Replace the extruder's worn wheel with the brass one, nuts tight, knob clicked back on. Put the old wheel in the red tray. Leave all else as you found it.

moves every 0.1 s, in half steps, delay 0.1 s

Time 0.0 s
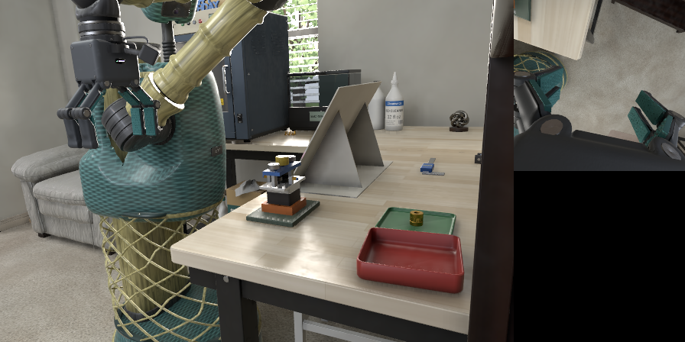C514 R445519398500600500452500412112e511444497

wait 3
Re503492497
Re504486495
Re504482493
Re506482494
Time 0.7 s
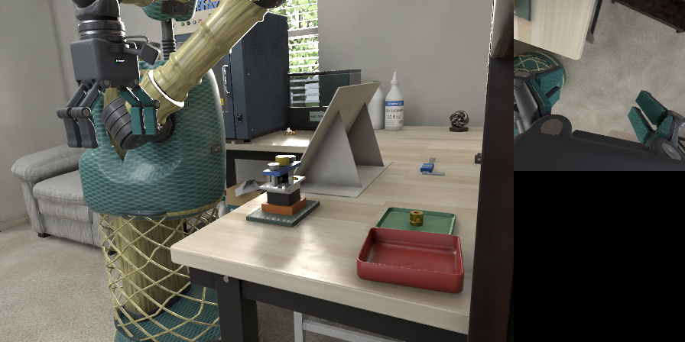C514 R445519398500600500452500412112e512442496

Re507480492
R499502502e507478490
Re507474490
Re506472489
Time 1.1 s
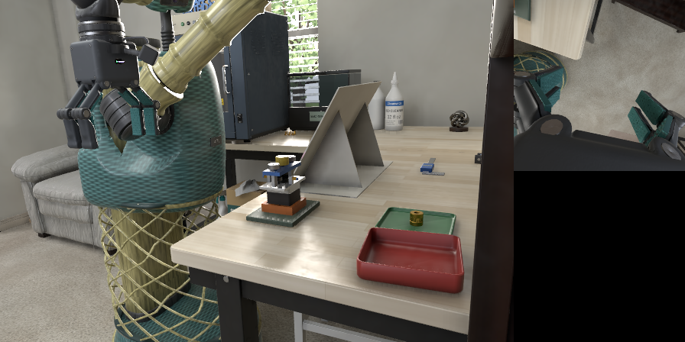C514 R445519398500600500452500412112e513437494

Re506474489
R502500501e508476488
Re506474487
R500500500e506474487
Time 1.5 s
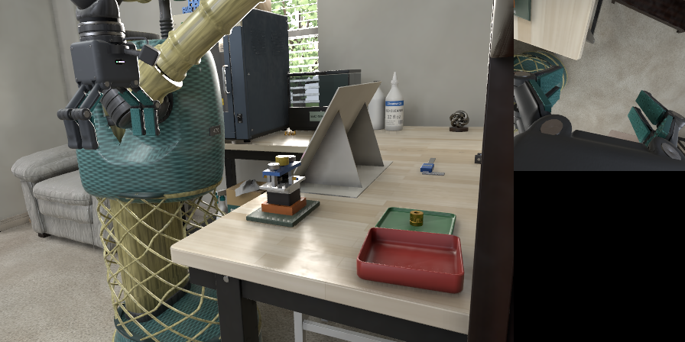C514 R445519398500600500452500412112e515431491

Re506474487
Re506474487
Re506474487
Re506476489
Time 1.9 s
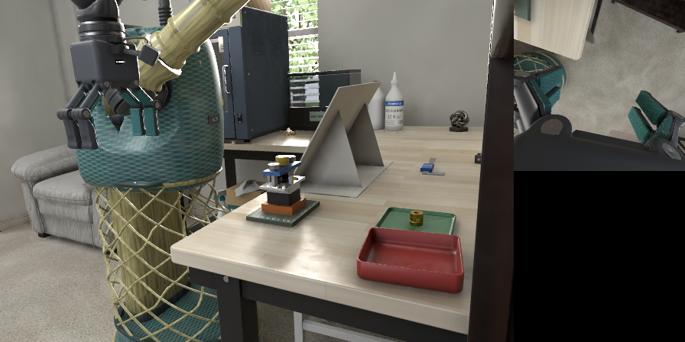C514 R445519398500600500452500412112e516425488

Re503480490
R499498502e502486492
Re502490494
R500496500
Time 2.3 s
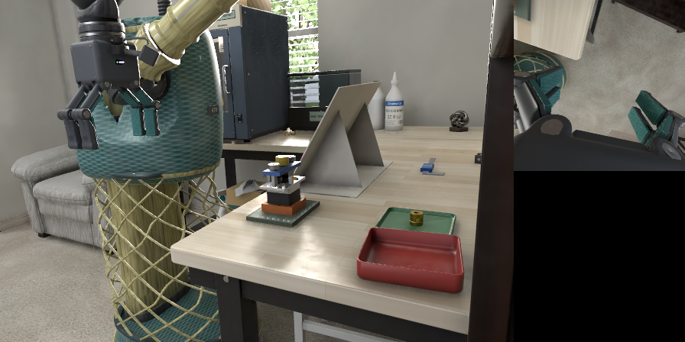C514 R445519398500600500452500412112e517422486

Re501496498
R500498500
hold
hold
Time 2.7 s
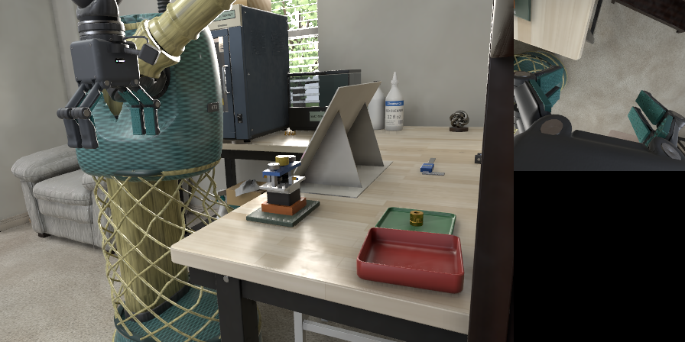C514 R445519398500600500452500412112e517422486

hold
hold
Re483472501
Re468450502
Re461444502
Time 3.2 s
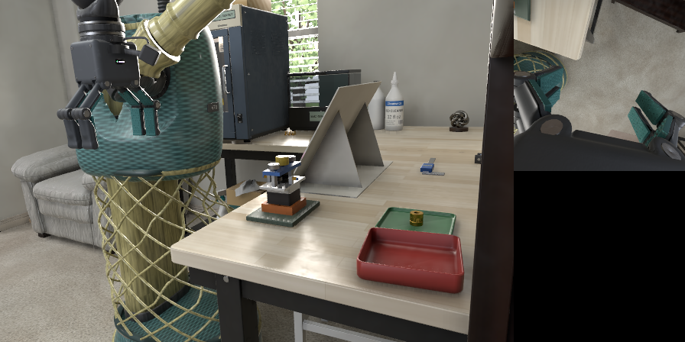C514 R445519398500600500452500412112e513416486

Re460448502
Re458448501
Re458450501
Re456452501
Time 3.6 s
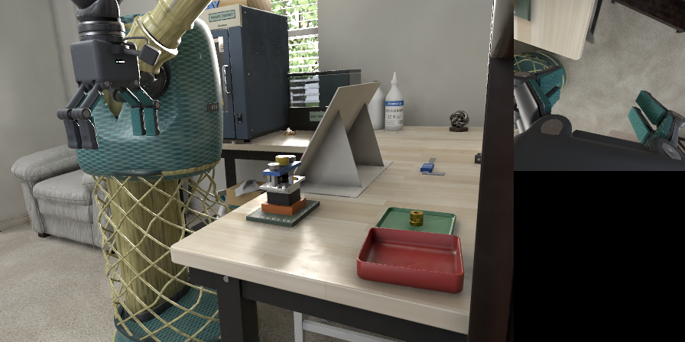C514 R445519398500600500452500412112e504405486

Re454454500
Re454456498
R503498503500498500460e456458499
R517498514500488500460e474470517
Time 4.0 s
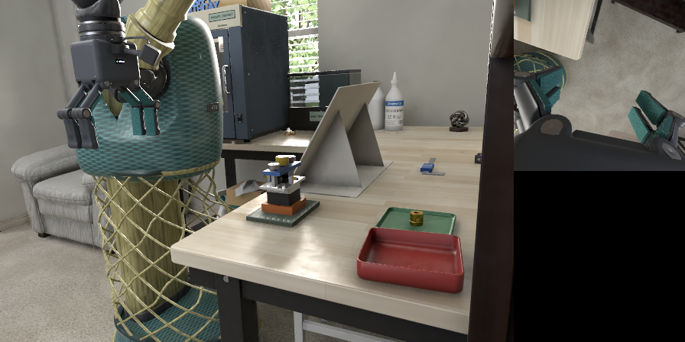C514 R445519398500600500452500412112e494395486

R535498530500476500460e494482538
R562498549500462500460e505484563
R580498564500450500464e505478582
R588498572500442500500e499478588
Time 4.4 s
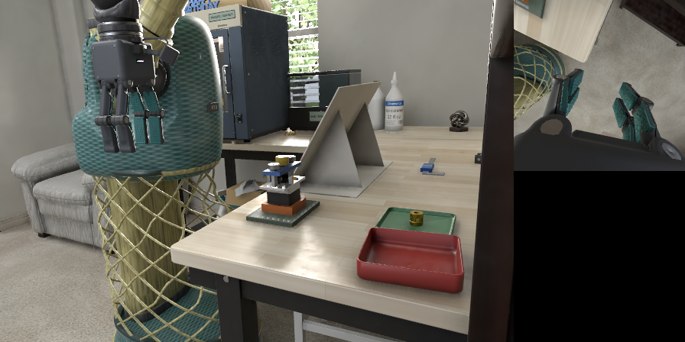C514 R455519406500600500473500404057e494391499

R588498574500440500500e463456576
R591500575501440498500e425434558
R593498576501438498500e422438548
R595498577501436498500e436454543
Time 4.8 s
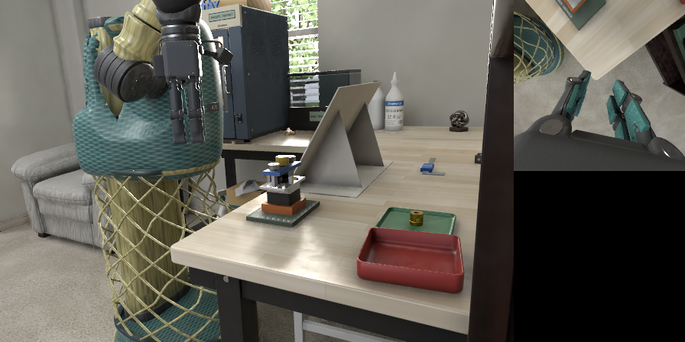C514 R475519422500600500518500402040e483381514

R599498578503436499500e445464535
R597498577503438499500e459474531
R596498575501438498500e465478524
R594504574501438498500e470484514
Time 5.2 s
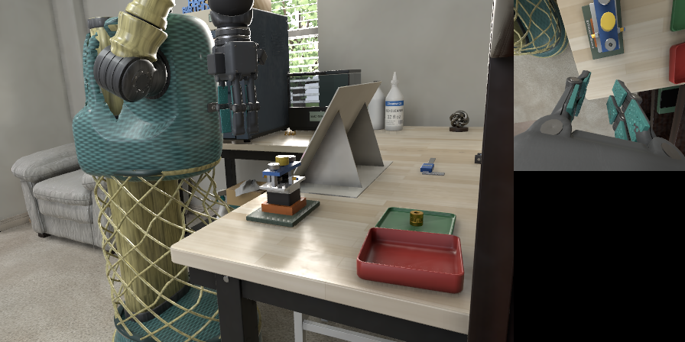C514 R496519439499600500561500421040e475375522

R587514570503444499500e486492504
R562524549503462499500e502502492
R537532529503480499500
R515524511
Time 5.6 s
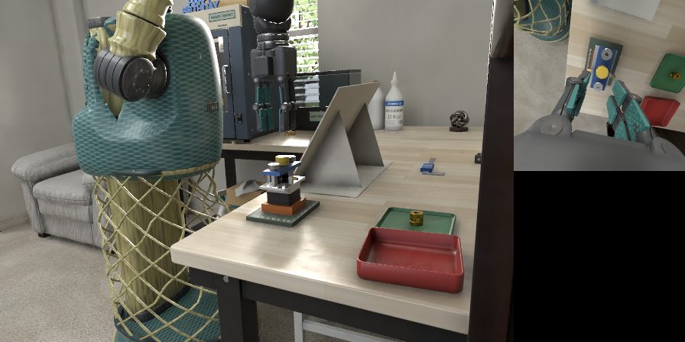C514 R511523452499600500585501447040e476376523

hold
hold
hold
hold
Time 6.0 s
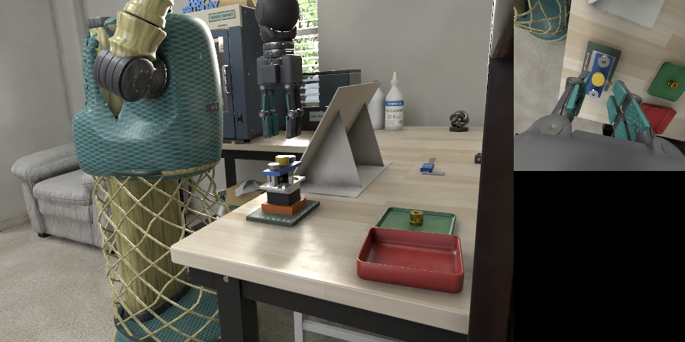C514 R512525452499600500586501448040e476376522

hold
hold
R497520501
R497540503
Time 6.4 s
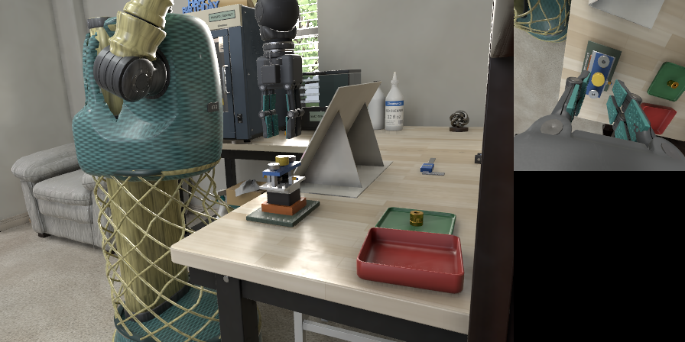C514 R513525452500600500586500448040e477376521

R497554501e521514461
R500556500e521516454
R499546502e518516462
R500530500
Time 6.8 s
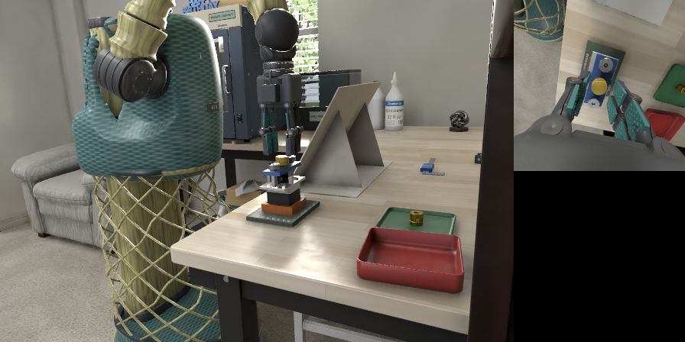C514 R512537453499600501586501448040e482380512

R499514502
hold
hold
hold
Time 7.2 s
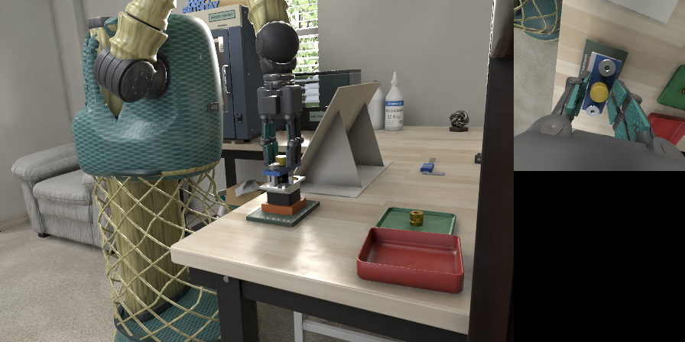C514 R512540453500600500586501448040e482380510

R500500500500500500460
hold
hold
hold
